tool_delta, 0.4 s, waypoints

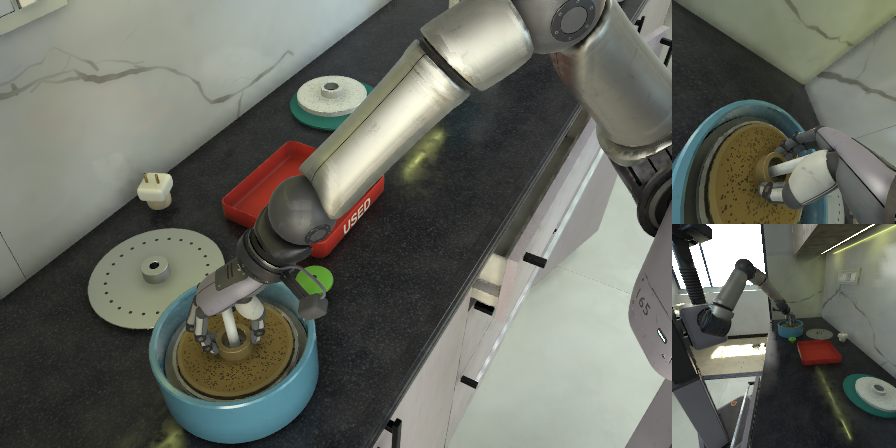R -141 587 438, 0 100 0, -99 0 -14, 35, tips 13 14 105, 21 61 105, 5 62 105, -9 34 52. Base. Camera 1492, -2 68 73, 100 3 0

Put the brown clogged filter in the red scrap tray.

R500500488500500500485t502522495i498488498m500489496r500501497 B500500500
